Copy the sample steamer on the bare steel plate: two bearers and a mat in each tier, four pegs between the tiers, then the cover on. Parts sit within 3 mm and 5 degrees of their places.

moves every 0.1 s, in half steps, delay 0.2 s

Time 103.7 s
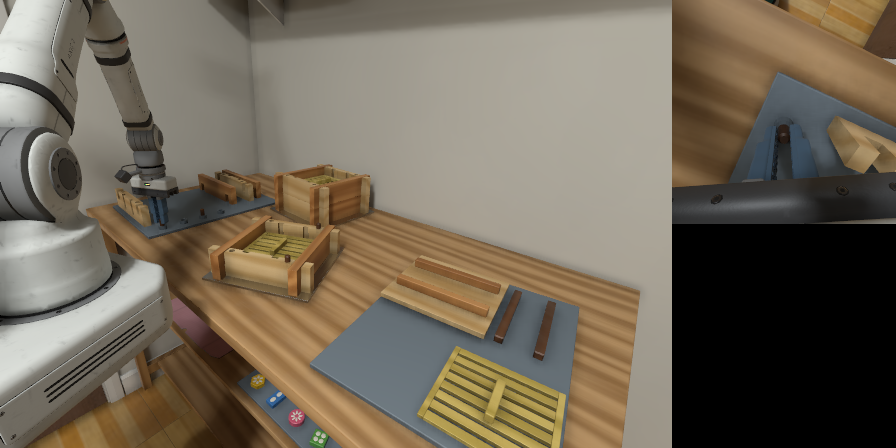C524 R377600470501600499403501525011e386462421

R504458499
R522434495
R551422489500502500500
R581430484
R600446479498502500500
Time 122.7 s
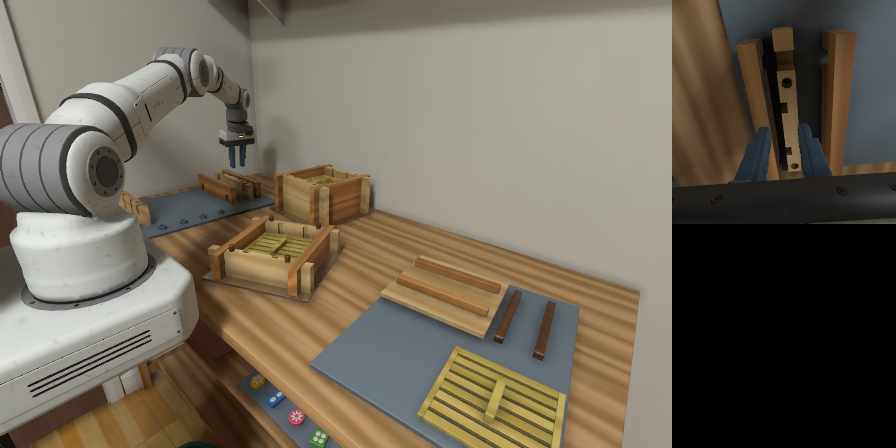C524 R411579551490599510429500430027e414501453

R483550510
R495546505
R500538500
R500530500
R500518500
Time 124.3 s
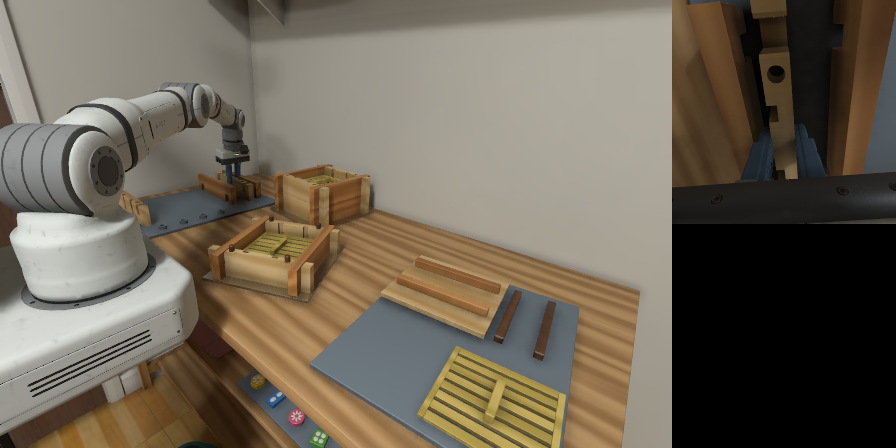C524 R405595555490599510429500429019e411518457

R515410476500510500500
R529396456500522500500
R542400436500542500500
R551418423498560500500
R555436414498568500500
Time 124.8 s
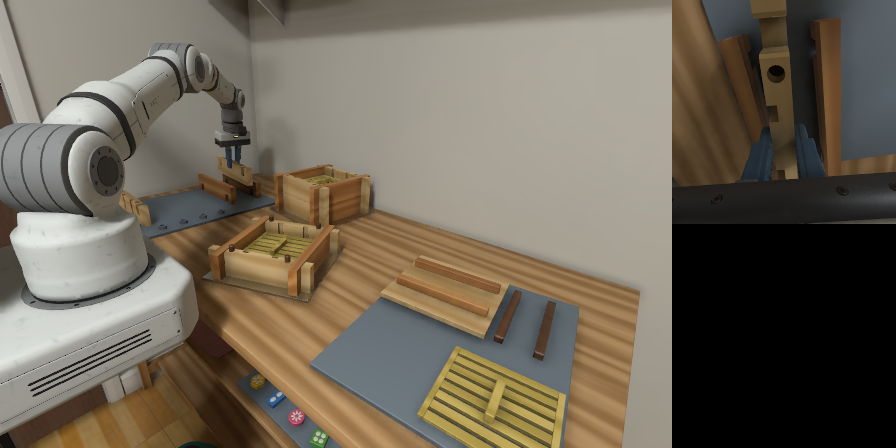C524 R410576549491599512422500438019e412499453

R559446410498570500500
R562456405498572500500
R564464403498572500500
R566474401498572498500
R566480401498570500500
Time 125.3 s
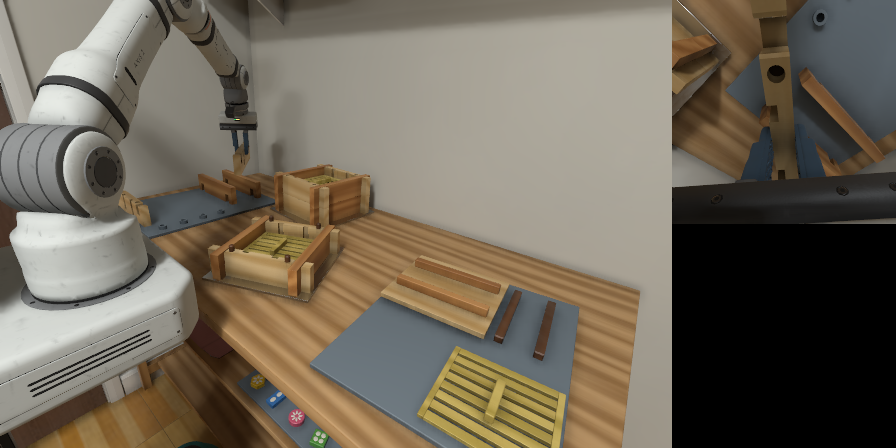C524 R425561526499599515400500495019e416467434

R566486399500570500500
R568490399498572500500
R567496397498572500500
R568502399498572500500
R566510399498572498500
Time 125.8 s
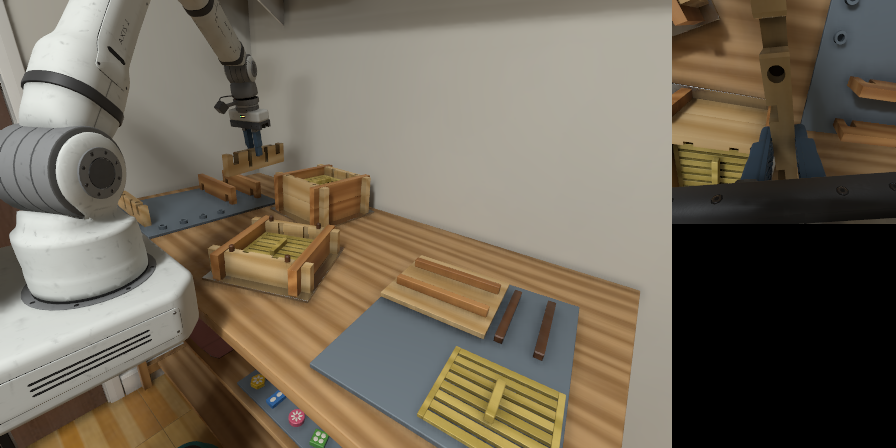C524 R442557499508599512417500556019e421450416

R566514399498572498500
R564522399498570500500
R564528399500570500500
R562534403500570500500
R557540408498568498500
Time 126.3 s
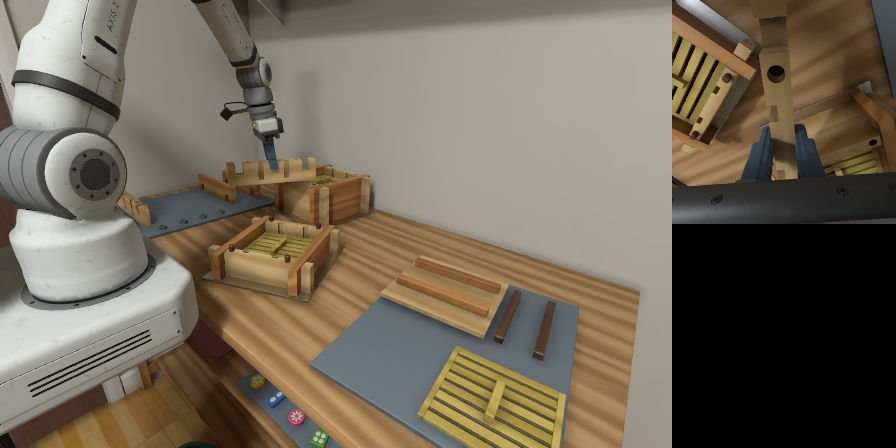C524 R460561470514599504474500597019e426443401

R550542421498560498500
R540540434500552500500
R530534452500540500500
R522526465498530500500
R510514483
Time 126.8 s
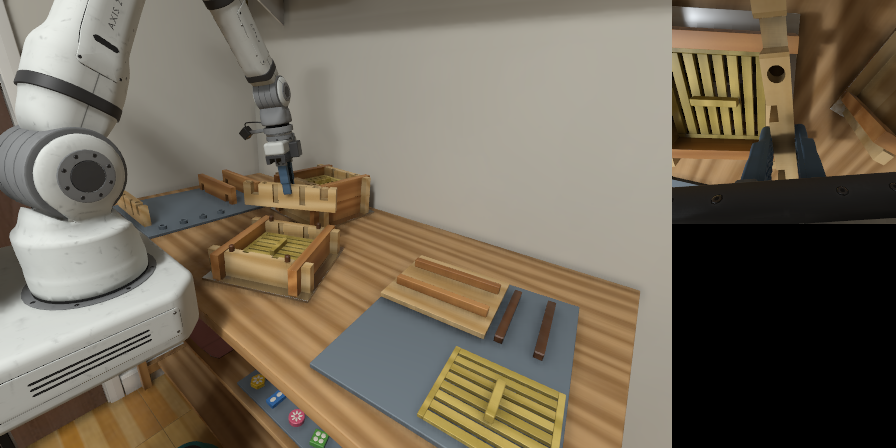C524 R472571451514599496525500597019e433443399

R503504494500504500500
hold
hold
R500506500500500498500
R502516500
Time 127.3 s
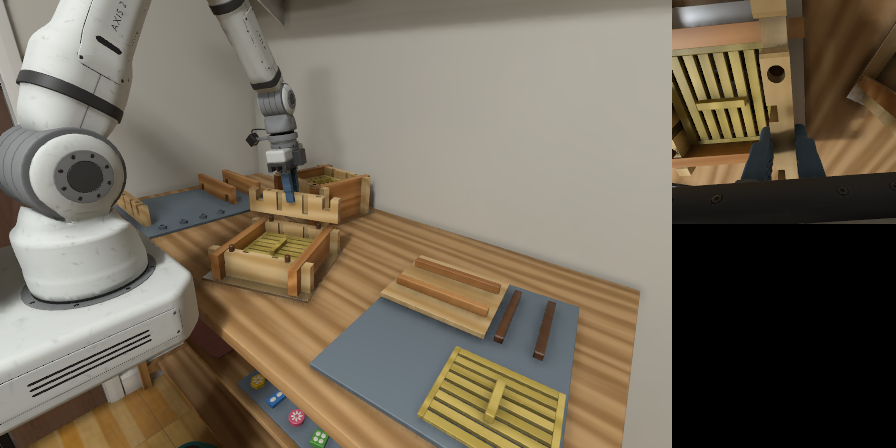C524 R473573448514599495531501595019e434444400

R502522500
R500522500
R500520500
R500518500
R500512500
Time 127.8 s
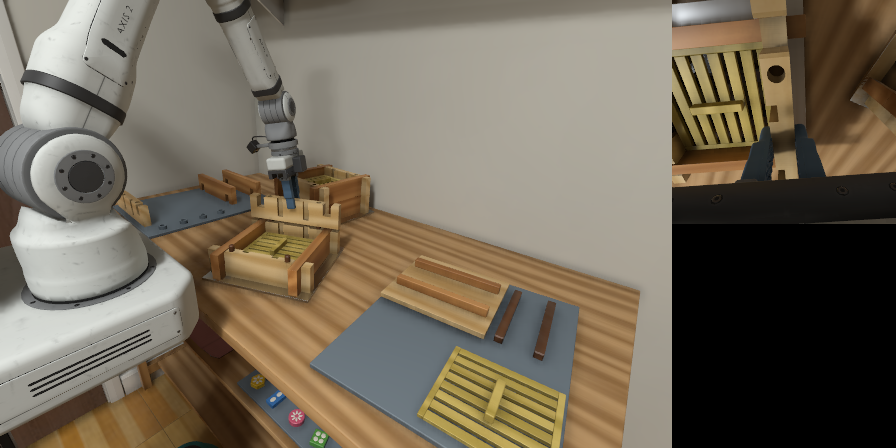C524 R474578448515599494531501595019e436446402

hold
hold
R500504500500500500510
R500504500500500500509
hold
hold
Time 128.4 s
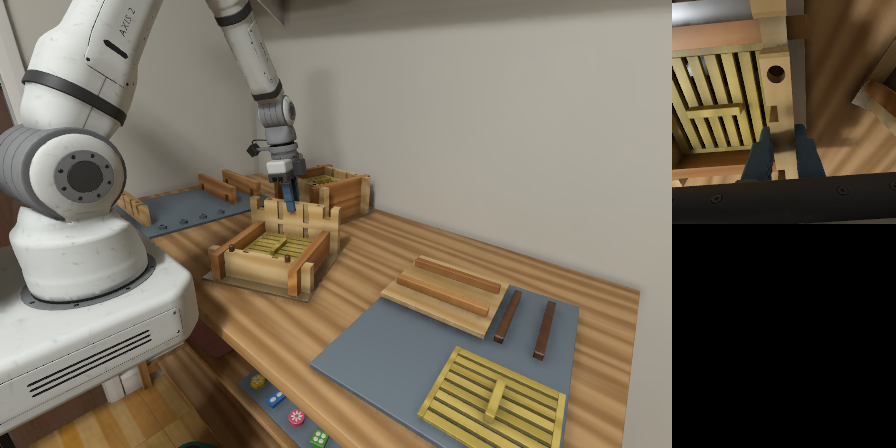C524 R474580448515599494531501595020e437447404

hold
hold
hold
hold
R500470500
R494438501
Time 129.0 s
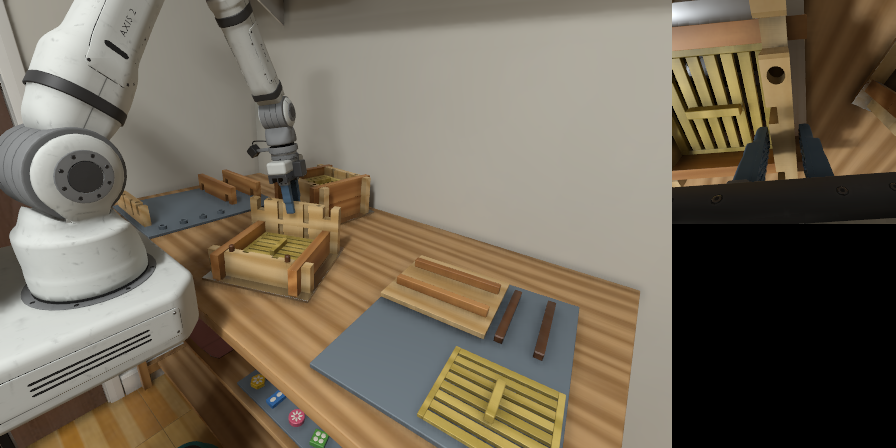C524 R474580448515599494531501595028e437447404

R471416510500498502500
R442416522500492502500
R414436537501474506500
R393462544501458510500
R381484550500444514500
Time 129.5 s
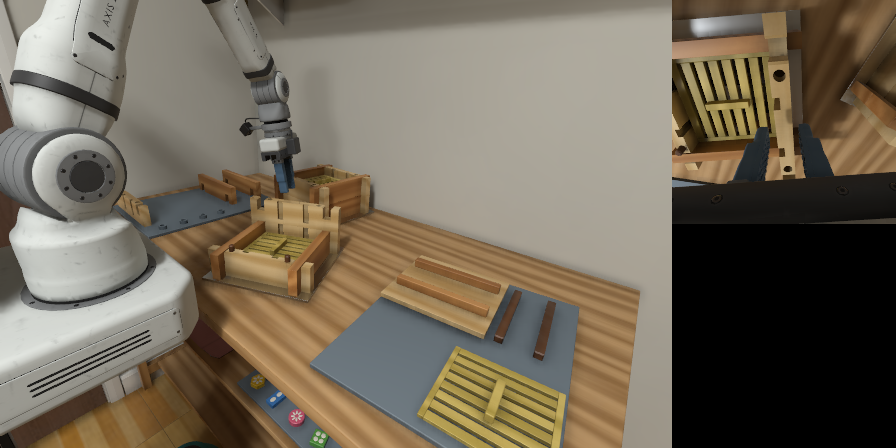C524 R468565451514599495529501596028e429441395

R377496550500436516500
R377504548498432516500
R377508546496430517500
R377514548494430517500
R379518546494430515500
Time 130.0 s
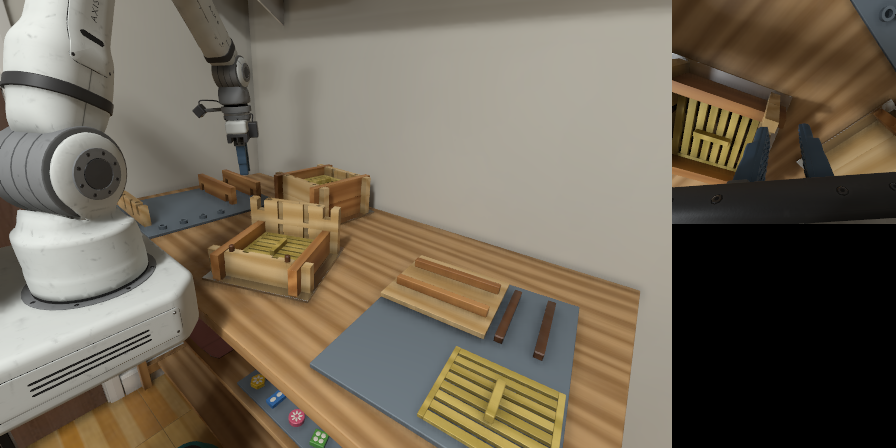C524 R435560464503600499474502597028e417440397

R379520546492430515500
R379520544490432513500
R381522544487432512500
R383524543487430510500
R383524543487430510500
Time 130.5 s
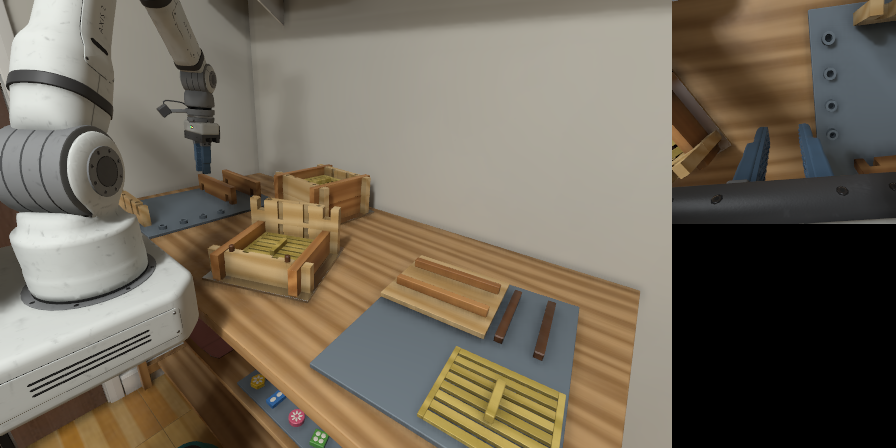C524 R404564476494599490423502563028e407447412

R385524543485432508500
R387524543484432504500
R389526543484432502500
R389526543486432500500
R391524542486432500500
